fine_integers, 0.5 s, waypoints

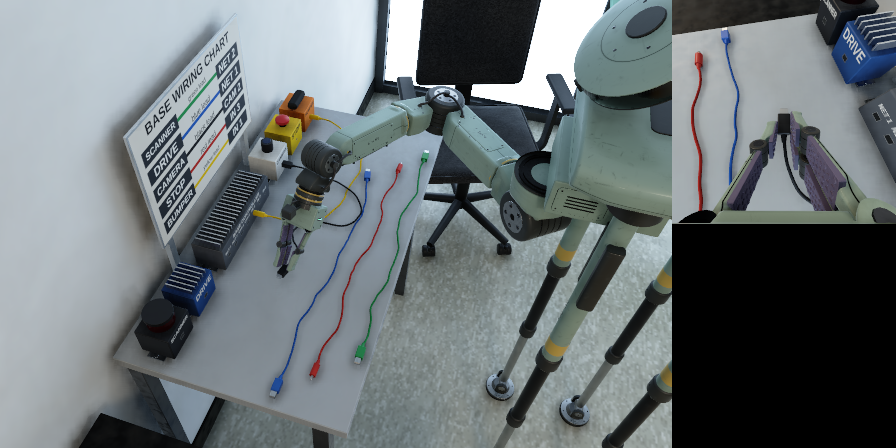R 719 182 68, 14 59 -79, 97 -23 1, 16. Base. Camera 350 918 1093, 22 -63 -74, -95 -32 0
71924,18219,6833,-20776,-16486,-7091,1582,0,0,0

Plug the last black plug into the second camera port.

74033,12028,6908,-25878,-10030,-8850,3,23,-1,2
